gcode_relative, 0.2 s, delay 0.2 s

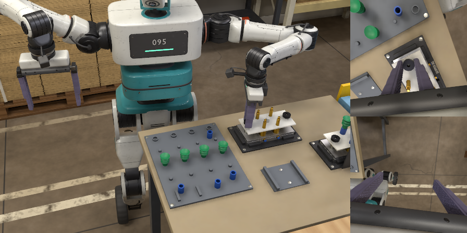R 370 -349 256, 0 0 -100, 0 -100 0, 128. L 341 289 77, 0 0 -100, -98 20 0, 29. Base. Camera 1365 -159 991, -76 14 -64, 17 99 1

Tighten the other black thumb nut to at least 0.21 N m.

T2 G91 G1 X-0.3 Y0.0 Z-0.1 A0.0 B0.0 C-23.8 S19.7
